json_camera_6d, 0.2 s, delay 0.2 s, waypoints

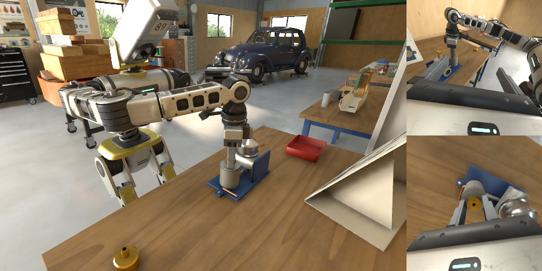R 83 72 622, 0 90 43, 12 -43 90, 37. L 41 -212 835, -27 58 -77, -96 -8 27, 110. Base. Camera 1317, 0 -90 -43
{"right": {"position": [0.083, 0.072, 0.622], "rotation": [-0.993, -0.048, 0.108, 0.118, -0.428, 0.896], "gripper": 0.037}, "left": {"position": [0.041, -0.212, 0.835], "rotation": [-0.089, -0.813, -0.576, -0.960, -0.085, 0.267], "gripper": 0.110}, "base": [0.000, 0.000, 0.000]}

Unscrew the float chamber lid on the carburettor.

{"right": {"position": [0.082, 0.070, 0.621], "rotation": [-0.682, -0.313, 0.661, 0.731, -0.293, 0.616], "gripper": 0.037}, "left": {"position": [0.041, -0.212, 0.835], "rotation": [-0.089, -0.813, -0.576, -0.960, -0.085, 0.267], "gripper": 0.110}, "base": [0.000, 0.000, 0.000]}
